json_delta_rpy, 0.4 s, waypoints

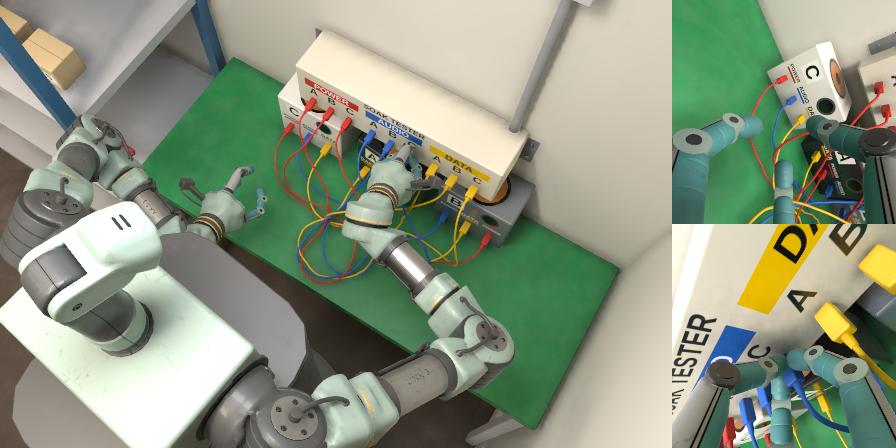R 597 -15 224, 84 23 -49, -48 -13 -87, 3, tips 0 -5 144, 11 5 145, -12 4 145. L 377 230 149, 85 25 -46, 44 13 89, 45, tips 0 30 147, 26 -15 146, -26 -16 146. Base. Camera 60 -323 1372, 27 26 -93, 63 -77 -3

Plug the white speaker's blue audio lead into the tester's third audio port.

{"right": {"position": {"x": 0.6, "y": -0.6, "z": -0.6}, "rotation": {"roll": 0.0, "pitch": -0.1, "yaw": -0.1}, "grip": 0.00, "thumb": {"thumb_x": 0.0, "thumb_y": 1.4, "thumb_z": -0.9}, "index": {"index_x": -6.0, "index_y": -2.1, "index_z": -3.5}, "middle": {"middle_x": 5.5, "middle_y": -2.0, "middle_z": -2.5}}, "left": {"position": {"x": 0.7, "y": 0.1, "z": -0.4}, "thumb": {"thumb_x": 0.0, "thumb_y": -0.2, "thumb_z": 0.0}, "index": {"index_x": -0.1, "index_y": 0.0, "index_z": 0.1}, "middle": {"middle_x": 0.7, "middle_y": 0.3, "middle_z": 0.1}}, "base": {"forward": 0.1, "left": 0.0, "turn_left": 0.0}}
